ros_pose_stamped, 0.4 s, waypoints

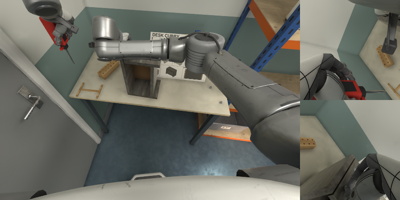R 719 50 1111, -2 -31 -95, 99 -14 3, 0, tips 18 40 122, 19 63 124, 7 47 73, -11 45 65. L 666 297 1250, 8 52 -85, -98 21 3, 36, tips 14 -24 134, 26 -76 136, 7 -75 135, -11 -74 131. Base. Head -5 56. Camera 129 -4 1573, 55 -5 -83, -9 -100 0
right_pose: {position: {x: 0.7187, y: 0.0500, z: 1.1112}, orientation: {x: 0.746, y: 0.647, z: -0.108, w: 0.112}}
right_gripper: {position: 0.0000}
right_thumb: {thumb_x: 0.0180, thumb_y: 0.0404, thumb_z: 0.1217}
right_index: {index_x: 0.0187, index_y: 0.0631, index_z: 0.1238}
right_middle: {middle_x: 0.0073, middle_y: 0.0472, middle_z: 0.0729}
right_ring: {ring_x: -0.0109, ring_y: 0.0452, ring_z: 0.0645}
left_pose: {position: {x: 0.6662, y: 0.2966, z: 1.2502}, orientation: {x: -0.599, y: 0.752, z: 0.185, w: 0.204}}
left_gripper: {position: 0.0357}
left_thumb: {thumb_x: 0.0142, thumb_y: -0.0240, thumb_z: 0.1337}
left_index: {index_x: 0.0258, index_y: -0.0764, index_z: 0.1359}
left_middle: {middle_x: 0.0074, middle_y: -0.0754, middle_z: 0.1347}
left_ring: {ring_x: -0.0107, ring_y: -0.0740, ring_z: 0.1313}
base: {forward: 0.0000, left: 0.0000, turn_left: 0.000}
head: {pan: -0.089, tilt: 0.976}

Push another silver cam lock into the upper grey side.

right_pose: {position: {x: 0.7180, y: 0.0496, z: 1.1104}, orientation: {x: 0.749, y: 0.649, z: -0.092, w: 0.103}}
right_gripper: {position: 0.0001}
right_thumb: {thumb_x: 0.0179, thumb_y: 0.0429, thumb_z: 0.1209}
right_index: {index_x: 0.0187, index_y: 0.0602, index_z: 0.1228}
right_middle: {middle_x: 0.0073, middle_y: 0.0473, middle_z: 0.0718}
right_ring: {ring_x: -0.0109, ring_y: 0.0452, ring_z: 0.0641}
left_pose: {position: {x: 0.6660, y: 0.2966, z: 1.2510}, orientation: {x: -0.598, y: 0.752, z: 0.186, w: 0.205}}
left_gripper: {position: 0.0203}
left_thumb: {thumb_x: 0.0293, thumb_y: -0.0751, thumb_z: 0.1096}
left_index: {index_x: 0.0218, index_y: -0.0436, index_z: 0.1230}
left_middle: {middle_x: 0.0064, middle_y: -0.0615, middle_z: 0.1294}
left_ring: {ring_x: -0.0101, ring_y: -0.0652, ring_z: 0.1284}
base: {forward: 0.0002, left: 0.0004, turn_left: 0.000}
